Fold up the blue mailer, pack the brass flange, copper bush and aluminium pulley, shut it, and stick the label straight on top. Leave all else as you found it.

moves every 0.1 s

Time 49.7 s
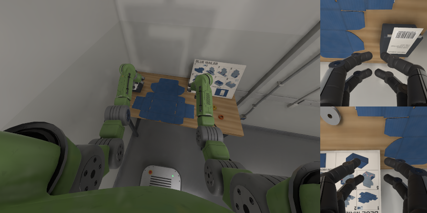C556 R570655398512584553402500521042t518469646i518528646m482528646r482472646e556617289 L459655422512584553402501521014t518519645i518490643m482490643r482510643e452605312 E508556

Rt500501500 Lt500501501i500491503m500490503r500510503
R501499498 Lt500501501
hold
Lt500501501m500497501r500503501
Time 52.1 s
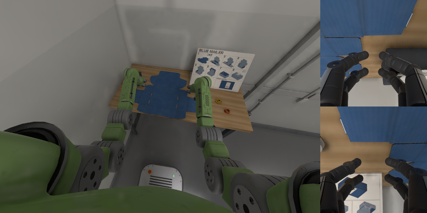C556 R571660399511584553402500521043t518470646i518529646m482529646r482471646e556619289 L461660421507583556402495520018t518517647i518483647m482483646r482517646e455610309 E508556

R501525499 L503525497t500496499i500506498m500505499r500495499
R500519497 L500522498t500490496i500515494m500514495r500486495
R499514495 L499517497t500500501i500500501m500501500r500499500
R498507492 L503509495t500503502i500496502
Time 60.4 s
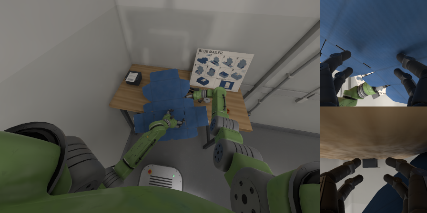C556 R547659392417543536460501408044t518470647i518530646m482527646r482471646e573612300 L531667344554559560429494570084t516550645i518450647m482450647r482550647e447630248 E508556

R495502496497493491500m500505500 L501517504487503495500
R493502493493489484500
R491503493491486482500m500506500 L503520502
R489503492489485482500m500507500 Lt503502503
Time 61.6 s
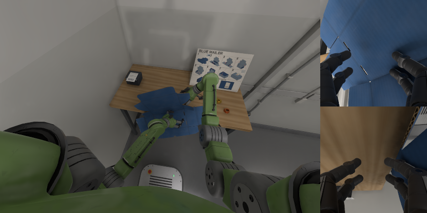C556 R538652369449586509482499402039t518470647i518525646m482531646r482471646e559615292 L530667343554562557428499569076t519542647i518450647m482450647r482540646e449630249 E508556

R497504484501501497500 Lt503518500r500514500
R498506498i500508501 Lt503519500r500518500
R502507522496500504500i500511502 Lt502519499r500521499
R507510541494499508500i500513502 Lt501520499r500523500
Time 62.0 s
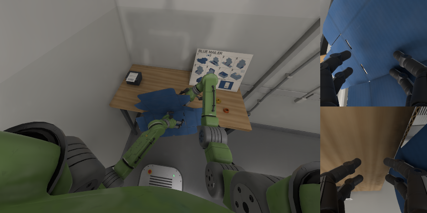C555 R538653371447585506483496401043t518470647i518529647m482531646r482471646e559615292 L530668344554562557427499569078t520544647i518450647m482450647r482542647e448630250 E508556

R512516550496499512500i500510501 Lt501521499r500523499
R517521547500501516500i500504500m500501501 Lt501523499r500521498
R529526535506503519500i500498500 Lt500525498r500520497
R539528522512505518500i500496499m500499500 Lt498519500i500501500m500501500r500509499
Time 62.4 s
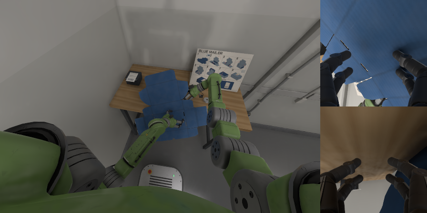C556 R546660385429570508484495401047t518470647i518533647m482532647r482471646e569604308 L530668343553563556427500569076t521542646i518450647m482450647r482555646e449630250 E508556

R546524508513506512500 Lt497507501i500507500m500507500r500491500
R548517497509505505500i500498500 Lt497499501i500515499m500515499r500480500
R543511490i500499500m500499500 Lt498496501i500519499m500519499r500476499
R535507487500500500500 Lt499501502i500509500m500509500r500488500
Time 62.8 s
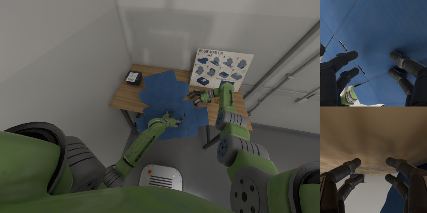C556 R563665381424563519480504402045t518470647i518531647m482531647r482471646e580606304 L530669344553564556428500569052t519533644i518465646m482466646r482534645e449630249 E508556

R522504492 Lt499506502i500498500m500498500r500501500
R509503497498500501500 Lt499513503i500492500m500492500r500510501
R502502501 Lt499516503i500491500m500491500r500512501
Li500492500m500492500r500512502
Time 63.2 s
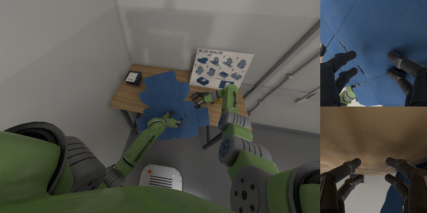C556 R566665379424562518480503402044t518470647i518530647m482530647r482471646e582606303 L530669343555563555429501570059t519533643i518459647m482459647r482535645e449630249 E508556

Lt499515503i500494500m500494500r500512502
Li500496500m500496500
Lt499515503i500497500m500497500r500512501
R509498505498506501500t500506500i500494500m500494500r500505500 Lm500497500r500512501
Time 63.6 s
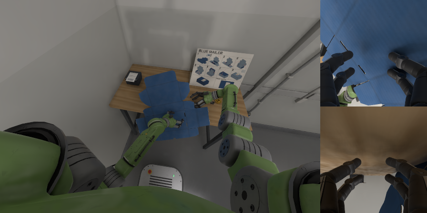C556 R567665379424562518479502402044t518470647i518530647m482530647r482471646e582606303 L530669343555563554429501570065t519534643i518454647m482454647r482536646e449630249 E508556

R523488507496518502500t500512500i500489500m500488500r500511500 Li500498500
R531480505493526502500t500512500i500488500m500487500r500512500 L505509508498503498500
R530474497491528501500i500488500m500489500r500511500 L505508507495503499500r500513501
R525469491489528499500t500508497i500489496m500488496r500511496 L505508508491503500500i500499500
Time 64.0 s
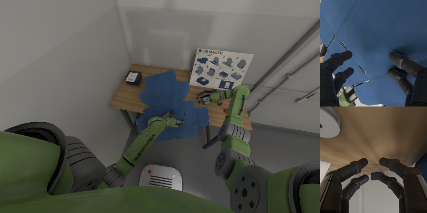C556 R578655379433564538446493416018t518483647i518517647m482516647r482483647e581613292 L530669343555566552429504570067t519535644i518452647m482452647r482537646e449630250 E508556

R521466486486527497500t500502500i500499500m500498500r500501500 L505507509487502501500m500499500
R518468484485527496500t500503499i500496499m500495498r500504499 L504507509483502501500
R514477483484526495500t500511496i500484494m500484493r500515494 L504507510481502501500t500513503
R509487481482524495500t500501500i500499500m500499500r500500501 L504507510480503502500
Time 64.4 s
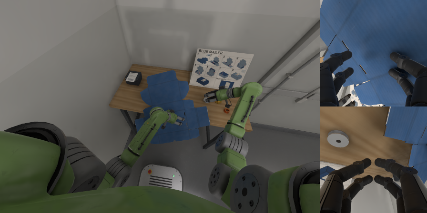C556 R586643370455577545417483446000t518491644i518506643m482506643r482493643e576616281 L531668344551578535428517568069t519537644i518452647m482451647r482539646e455627258 E508556

R505494479480522496500t500506498i500492497m500492497r500508497 L503508509480503502500
R501498475478522496500t500495503i500508504m500508504r500494503 L503508509480502502500
R496500470477521496500t500496502m500507503 L502509508480501502500
R494500466477521496500 L502510507481501502500
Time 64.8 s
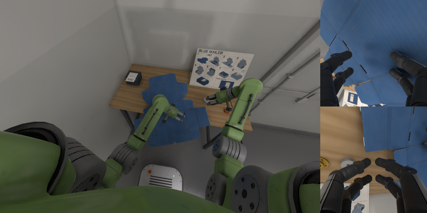C556 R586642359470589534405477477006t518488646i518511646m482511646r482489645e570614276 L531667345547587515427529562070t519538645i518452647m482451647r482540646e463622271 E508556

R493500463478520495500r500497501 L502511506482502502500
R493505460479517493500 L501512506482502502500
R493513457480513490500 L501512505482501501500
R493523453480510488500e481492475 L501512504483500501500e505496517
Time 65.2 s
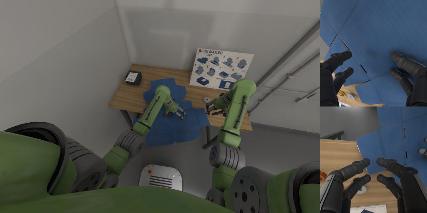C556 R583645339488599510401487510011t518486646i518513647m482514647r482486646e563610268 L532666347542590491426540553070t519538645i518452647m482451647r482541646e469615284 E508556

R493532450481508488500 L501513503485501501500
R494528459485506491500 L501514502486501501500
R497516478491503495500 L500514500488500500500
L500514499491500500500
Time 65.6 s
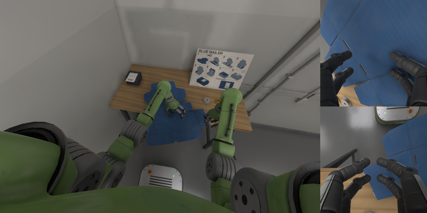C556 R581654324499600494402500519011t518486646i518514647m482514647r482486646e558611258 L532667349540589477424546546070t519537646i518452647m482451647r482541645e473611294 E508556

hold
hold
hold
hold
hold
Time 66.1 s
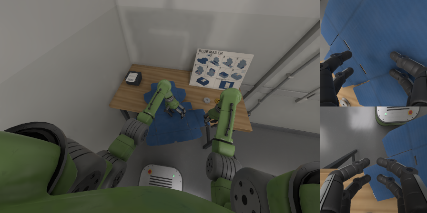C556 R581654324499600493402500519011t518486646i518514647m482514647r482486646e558610259 L532667349539589476424546546069t519537646i518452647m482451647r482540645e474610295 E508556

R500501502
R500501503
hold
hold
hold
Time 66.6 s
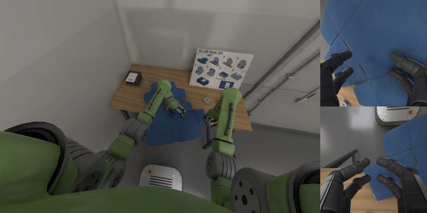C556 R581654325499600493402500518011t518486646i518514647m482514647r482486646e558610259 L532667349539589476424546546069t519537646i518452647m482451647r482540645e474610295 E508556

L499501495498500499500t499494500i500519499m500519499r500488501
R500501501 L495488494499497501500t499485498i500533495m500534495r500474497
L476476490501492504500t500472494i500545488m500545488r500459489
L455470483505487507500t500470489i500543481m500544481r500457481
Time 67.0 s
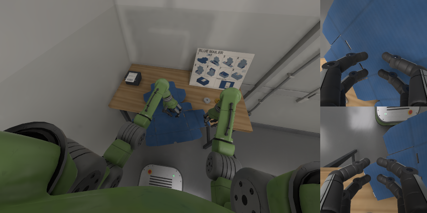C556 R581655324499600492402500518011t518486646i518514647m482514647r482486646e557610257 L525660344537591480418542540011t519517642i518489640m482489640r482509640e470609289 E508556

L444477474506485509500t500505503i500492504m500492504r500508504
L462489480503489507500t500510506i500484510m500486509r500514509
L485498492t500507506i500488510m500491508r500509508
Lt500497501i500499503m500499502
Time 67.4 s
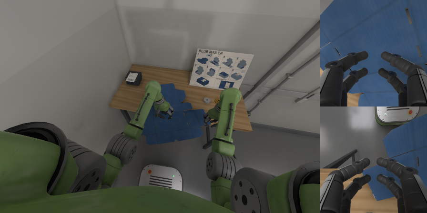C556 R581654325499600493402500519011t518486646i518514647m482514647r482486646e558610259 L513656341532594489411534531022t519520646i518483646m482482646r482517647e463610278 E508556

Lt500500502i500503501m500504501r500496501
Lt500522500i500503500m500504500
Lt500517500
Lt500505499
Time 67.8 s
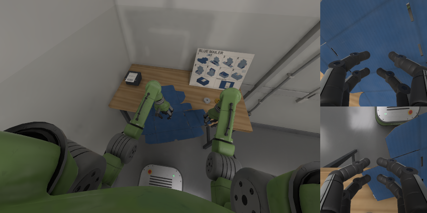C556 R581655324499600493402500518011t518486646i518514647m482514647r482486646e557610257 L513656340532594488411534531034t519536647i518486646m482486646r482514647e463609277 E508556

L499499498t500490499
Lt500487499
Lt500487499
L499500500t500488500
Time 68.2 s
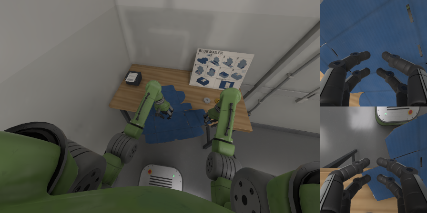C556 R581655324499600493402500518011t518486646i518514647m482514647r482486646e557610258 L513656340532594488411534531018t519520646i518486646m482486646r482514647e463609277 E508556

R499499498 L491498494501498501500t500491497i500515494m500515494r500485493
R498497495 L480495487503494503500t500502500i500500501m500500501r500500499e491506481
R498496495 L468495477504490506500t500501501i500498501m500498501r500502501
L458498469505487508500t500492498i500506497m500507497r500493497
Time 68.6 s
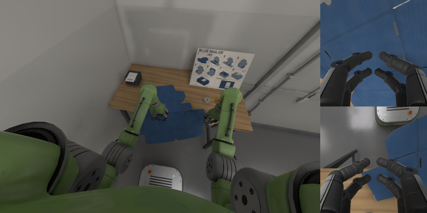C556 R581653323499600493402500519011t518486646i518514647m482514647r482486646e557610257 L503654334527596496407527523012t519517646i518489646m482489646r482511646e459610269 E508556

R500501496500497503500 L453500463506485510500t500501501i500496501m500497501r500504502
R501504494498492507500 L452502460506484511500t500499501r500504501
R502506493497489510500 L453504457505484511500t500502502r500507502
R503505494497489510500 L454506455505484511500i500497501
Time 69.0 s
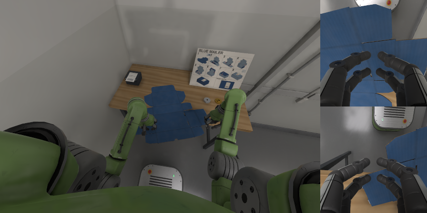C556 R581655321489599489401490507011t518486646i518514647m482514647r482486646e559608258 L483656318513599509401512502012t519514647i518487647m482487647r482513646e450611245 E508556

R503506493497489510500 L456508450506484511500
R502506492497489511500 L458510446506484511500m500499500
R502505492497489511500 L469508460503489508500
R502505493498489510500 L485504482
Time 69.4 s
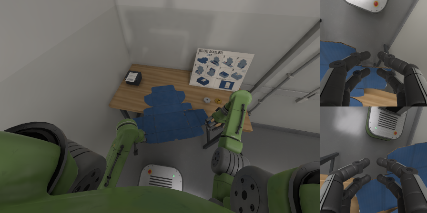C556 R582657319476595482404475492011t518486646i518514647m482514647r482486646e562605261 L468658301498598518401501485012t519514647i518486647m482486647r482514647e440618223 E508556

R502504495498492507500 Le500516502
Le501515505
R500500500 L500500500
Le500512503
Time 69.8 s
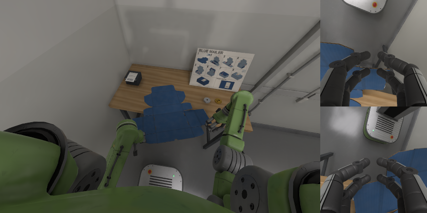C556 R582658317473594480406470487011t518486646i518514647m482514647r482486646e563604262 L467659301498599517401500485012t519514647i518486647m482486647r482514647e439619222 E508556

hold
Le500509502
Re500499500 Le500505502
hold
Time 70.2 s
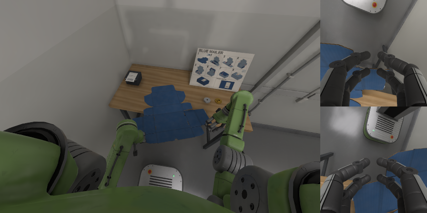C556 R582658318473594480405470488011t518486646i518514647m482514647r482486646e563604262 L467658301498598517401500485012t519514647i518486647m482486647r482514647e440621223 E508556

hold
hold
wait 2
R499499498
hold
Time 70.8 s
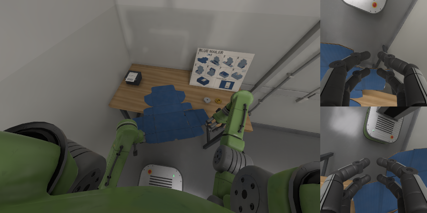C556 R582658317473594480405470488011t518486646i518514647m482514647r482486646e563603262 L467658301498599517401500485012t519514647i518486647m482486647r482514647e440621223 E508556

hold
R500499499
hold
R500502499500502499500 L499503500
R502510500498508498500 L497512502
R504517501497513497500 L496519504501501500500
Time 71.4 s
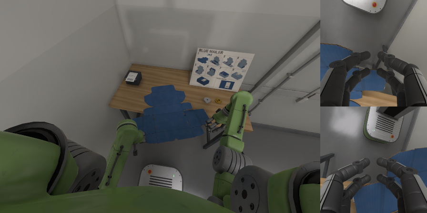C556 R582660317473594480405471492011t518486646i518514647m482514647r482486646e563605262 L467661301498599517401500485012t519514647i518486647m482486647r482514647e440622223 E508556

R503522503498512497500 L498521504
R501521504499508497500 L500517504
R499512505500504498500e501504503 L502510506
R498503505e501496504 L502502509
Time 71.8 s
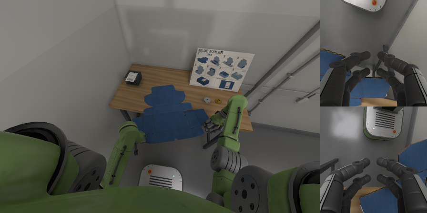C556 R583668319474595481403474506011t518486646i518514647m482514647r482486646e563610263 L467668304498598518401500485012t519514647i518486647m482486647r482514647e441625223 E508556

R498500504e500495503 L500500513500502500500
R497500501500500500500 L497500517500504500500
R496499500 L495499521500506500500
R495499500e499499500 L494499525500507500500e514516524
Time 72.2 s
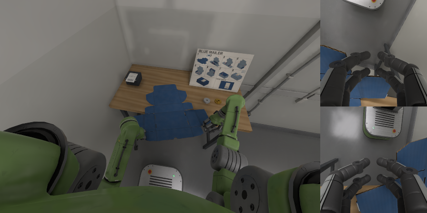C556 R582669320474595481403475506011t518486646i518514647m482514647r482486646e563609264 L466669311499599517400500491012t519514647i518487647m482487647r482514647e446628229 E508556

R495500500 L494499529501507500500
R495500500 L493499530500507501500
R495498500 L494498530500508501500
R495499498 L496499529501508500500
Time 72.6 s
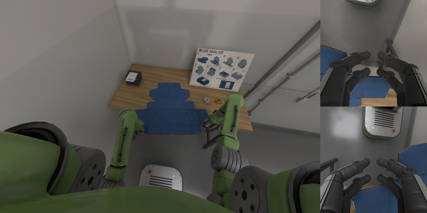C556 R580668321474595481403475506011t518486646i518514647m482514647r482486646e563608263 L464668322500599517400500500012t519514647i518486647m482486647r482514647e451631241 E508556

R496499497 L497499528501507500500
R496500496 L497499527501507500500
R495500497 L498499526501507500500
R495500497 L499499524500506500500
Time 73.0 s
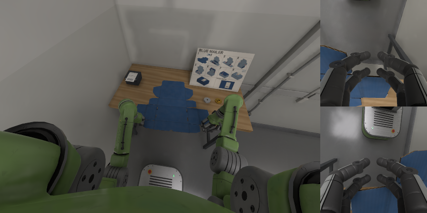C556 R578668320474595481403475506011t518486646i518514647m482514647r482486646e562608262 L463668335502598517401500513012t519514647i518486647m482486647r482514647e453632252 E508556

R496499497 L500499521500505500500
R497499498 L500499518501505500500
R497499498 L500499514501504500500
L500499510
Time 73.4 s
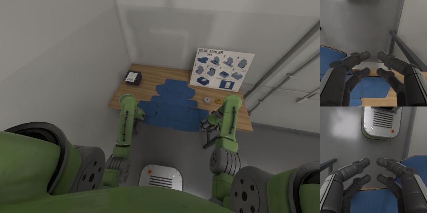C556 R577668319474595481403475506011t518486646i518514647m482514647r482486646e561608261 L463668343504598517402500520012t519514647i518486647m482486647r482514647e454632260 E508556

L500499505500501500500
hold
hold
hold
hold
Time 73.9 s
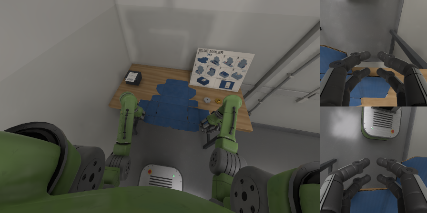C556 R577668319474595481403475506011t518486646i518514647m482514647r482486646e561608261 L463667345504598517402500521012t519514647i518486647m482486647r482514647e454632262 E508556

R504483497500499504500t500496500i500504500m500504500r500496500 L498481495t500504500i500496500m500496500r500503500
R509467495499498507500t500490500i500510500m500510500r500490500 L496463493501501500500t500509500i500490500m500490500r500509500
R509466497501498507500t500486500i500515500m500515500r500485500 L498464494503503499500t500514500i500486500m500486500r500514500
R506475501504498506500t500488500i500513500m500513500r500487500 L503475497506505497500t500516500i500483500m500483500r500517500
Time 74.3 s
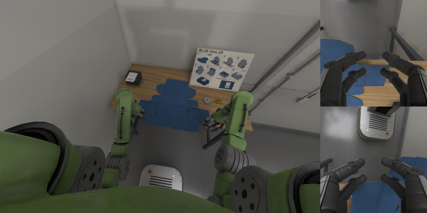C556 R579657318467592481406467503034t518475647i518524647m482525647r482475646e563601262 L462656343505598520403501523034t519526647i518476647m482476647r482524647e454628262 E508556

R506481511508499506500 L514484500509508495500t500517500i500482500m500482500r500518500
R508484521511499505500 L526489503512511493500t500517500i500481500m500481500r500519500
R510487531513499504500 L538493505513512492500t500516500i500482500m500482500r500518500
R512489538514499504500 L545494506514512492500
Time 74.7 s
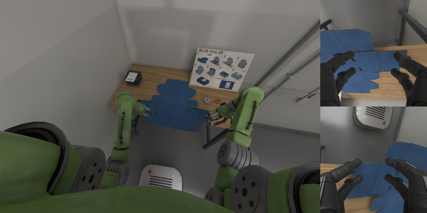C556 R583651329460592495408460495043t518470647i518530647m482530647r482470646e567601265 L475651345519592534408505538077t519547647i518454647m482454647r482546647e454631258 E508556

R513491541514500504500 L548495505514512492500
R513493542514500503500 L549497504514512492500
R510495540514500502500 L547499503513511493500
R508497536515499500500 L544500502511510494500
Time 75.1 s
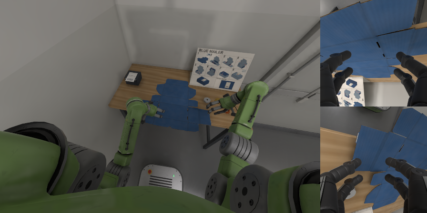C556 R588648346456589512410458487044t518470647i518530647m482530647r482470646e573604274 L496650347534582546416505554083t519549647i518450647m482450647r482550647e453635254 E508556

R505501534518498497500 L545503501509509494500
R503504535520498494500 L548505500508508494500
R501507535520498493500 L549507500508507495500
R500508536520498492500 L549509500508507495500
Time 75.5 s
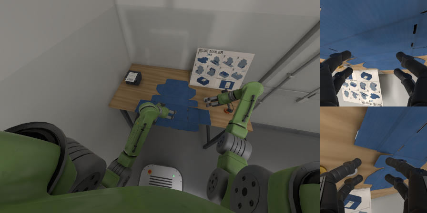C556 R590650362462586533409470473044t518470647i518530647m482530647r482470646e575611277 L517652348545574551423503563083t519549647i518450647m482450647r482550647e453637254 E508556

R499510534520498492500 L546511499508507495500
R499511532520498492500 L540512499508507495500
R497511528520498492500 L530512499508507495500
R496510524520497493500 L521512498507506496500
